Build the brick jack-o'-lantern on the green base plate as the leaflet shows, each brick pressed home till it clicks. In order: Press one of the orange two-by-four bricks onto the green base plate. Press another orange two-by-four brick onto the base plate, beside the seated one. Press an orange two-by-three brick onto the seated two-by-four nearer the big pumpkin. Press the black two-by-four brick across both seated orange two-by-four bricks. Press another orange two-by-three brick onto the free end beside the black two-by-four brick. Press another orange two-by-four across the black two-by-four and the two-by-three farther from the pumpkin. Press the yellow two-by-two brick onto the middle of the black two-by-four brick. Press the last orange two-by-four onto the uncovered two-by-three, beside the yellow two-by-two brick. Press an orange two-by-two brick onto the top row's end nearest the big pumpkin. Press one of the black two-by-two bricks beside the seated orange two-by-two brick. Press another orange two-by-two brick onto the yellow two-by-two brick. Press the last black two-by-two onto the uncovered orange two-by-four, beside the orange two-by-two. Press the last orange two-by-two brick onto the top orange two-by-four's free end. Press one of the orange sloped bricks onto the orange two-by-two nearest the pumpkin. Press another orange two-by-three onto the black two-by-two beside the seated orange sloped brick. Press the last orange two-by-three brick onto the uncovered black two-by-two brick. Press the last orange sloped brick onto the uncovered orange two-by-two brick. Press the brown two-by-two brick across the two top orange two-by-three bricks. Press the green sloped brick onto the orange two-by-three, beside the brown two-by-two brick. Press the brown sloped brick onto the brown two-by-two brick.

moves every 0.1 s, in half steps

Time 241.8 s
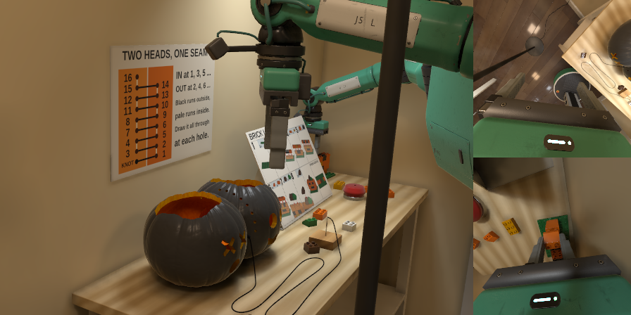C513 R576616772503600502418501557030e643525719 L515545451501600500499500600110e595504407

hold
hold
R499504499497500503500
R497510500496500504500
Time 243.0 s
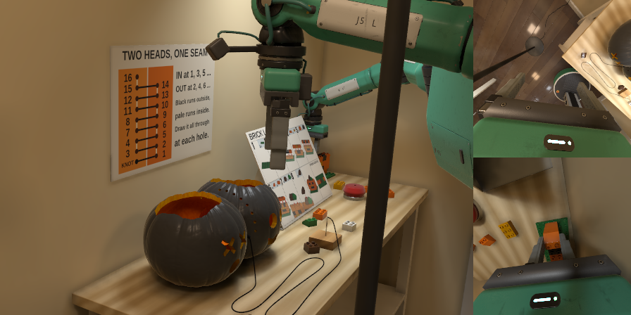C513 R576620772500600500418500557030e641526719 L515545450501600500499500600110e595504407

R501524499
R501522499
R501516499
R503510497
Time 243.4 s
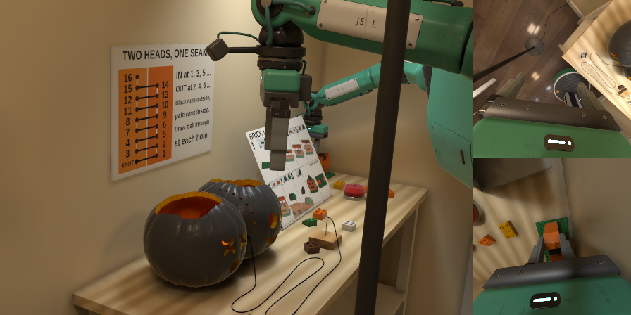C513 R575620772501600501418500557030e641526719 L515545450501600500499500600110e595504407

hold
hold
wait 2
R501500501500500500500
hold
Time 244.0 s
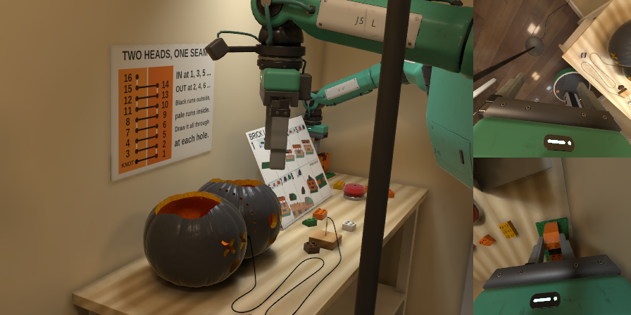C513 R575620772500600500418500557030e641526719 L515545451501600500499500600110e595504407

hold
hold
R501498499
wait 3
R501498499500500500519
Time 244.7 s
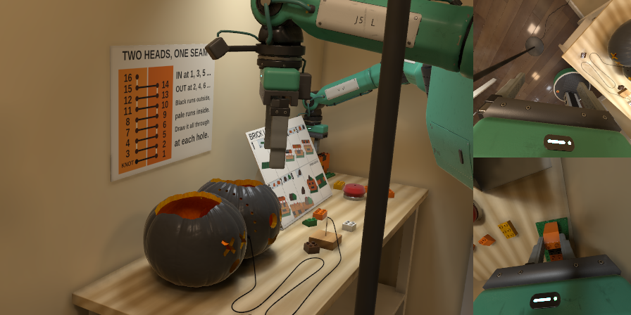C513 R575620772500600500418500557030e641526719 L515545451501600500499500600110e595504407

hold
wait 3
R503498497
hold
R504486496
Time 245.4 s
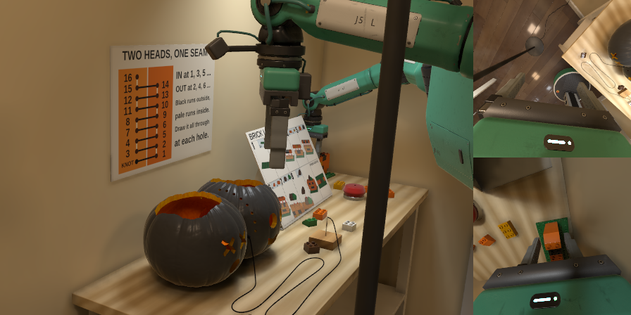C513 R575620772501600500418500557049e641526719 L515545451501600500499500600110e595504407

R507468495
R526458483500494500500
R557462465500488500500
R579472453499482501500
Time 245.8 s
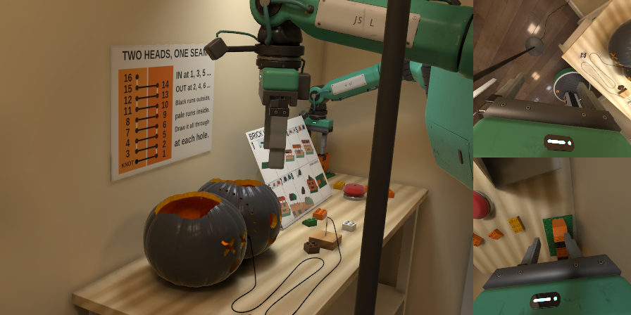C513 R581613768501600501416500554049e651522718 L515545451501600500499500600110e595504407

R587484450499480501500e593472479
R588490448499480499500e589474474
R588494448499478499500e585472470
R588494448499478499500e579470467
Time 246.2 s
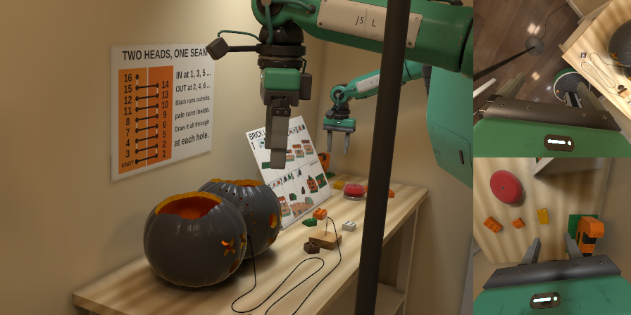C513 R600611757501600501408500539049e671516713 L515545451501600500499500600110e595504407

R590494447500478500500e578470463
R590496447500478500500e576472459
R590496447497480500500e570474456
R588502448497480500500e567476453
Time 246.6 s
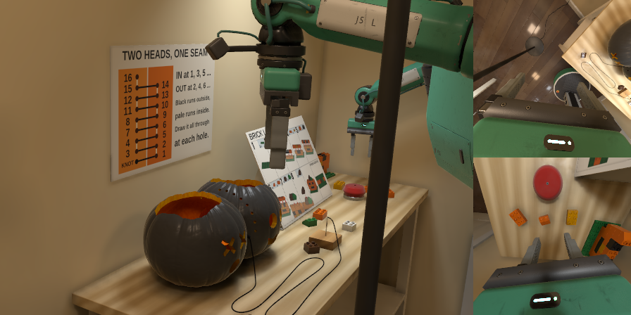C513 R620610746500600500403500524049e689509703 L515545451501600500499500600110e595504407

R586512448500480500500e562480454
R580530451500480500500e549490461
R570550459499478499500e536500473
R555562469499478499500e514512491
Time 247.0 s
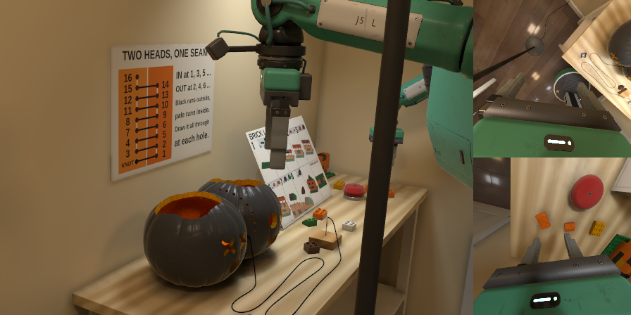C513 R637617736500600500400500508049e700507695 L515545451501600500499500600110e595504407

R536568481500480500500e503520503
R521562489500480500500e492524512
R511550494499478499500e485520516
R504530498500484500500e491514510
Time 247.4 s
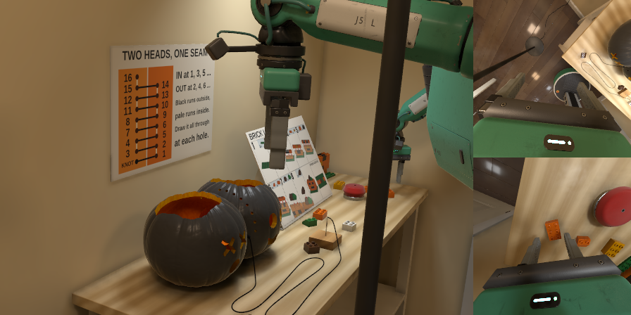C513 R642631733501600500400501492049e699512697 L515545451501600500499500600110e595504407

R501510499e496506504
Re499502501
R501498499500500500500
hold
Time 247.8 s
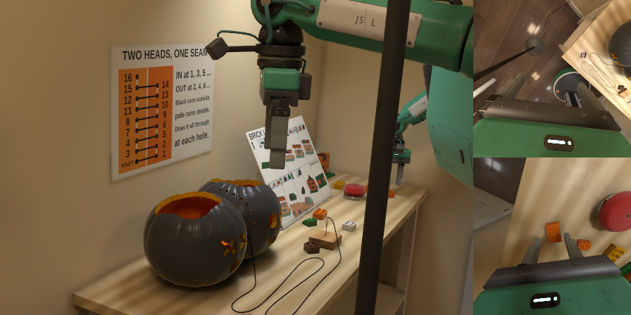C513 R642632732500600500401500489049e699512697 L515545451501600500499500600110e595504407

R500506500
R496518499500502500500
R494526497
R500530497
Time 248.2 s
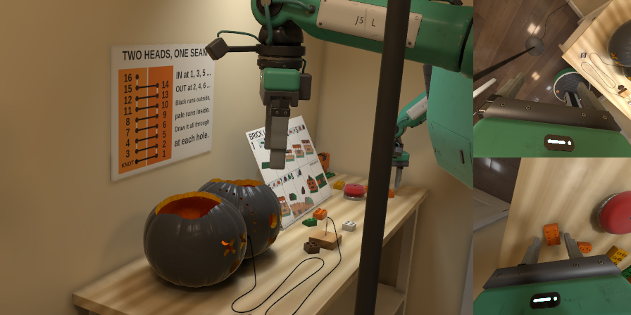C513 R641636732501600500401501490049e697514699 L515545451501600500499500600110e595504407

R501526499
R503518500
R503508500e499508501
Re506506497
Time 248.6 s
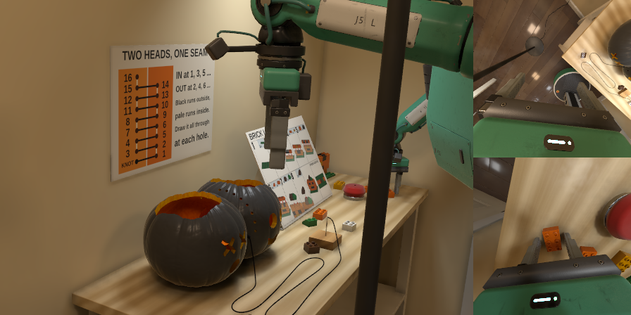C513 R642640732501600500401501490049e695516700 L515545451501600500499500600110e595504407

hold
R501498499500500500460
R503500500500500500460
R503500500500500500460
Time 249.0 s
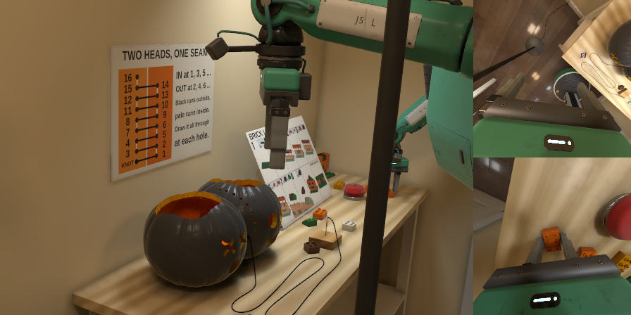C513 R641640732501600500401501490031e695517700 L515545451501600500499500600110e595504407

R501498499500500500469
hold
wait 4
R501500501
hold
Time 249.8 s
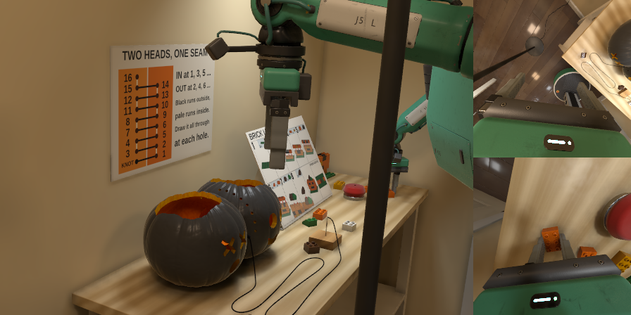C513 R641640732501600500401501490030e695517700 L515545451501600500499500600110e595504407

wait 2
R501492499
R500484500
R493472505
R482462513500502500500
